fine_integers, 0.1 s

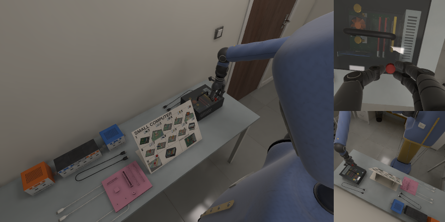R 656 -693 122, 0 -1 -100, -4 -100 1, 20, tips 0 -21 177, 15 22 178, -15 21 178. Base. Camera 135 196 1065, 52 -42 -74, -65 -76 -3
65633,-69344,12238,31343,-596,-40,2017,0,-2145,17700,1517,2156,17794,-1517,2087,17831,0,0,0

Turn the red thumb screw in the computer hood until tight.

65759,-69349,12237,31113,-3936,-67,1167,0,-1778,17699,1517,1668,17793,-1517,1582,17830,-1,-3,2
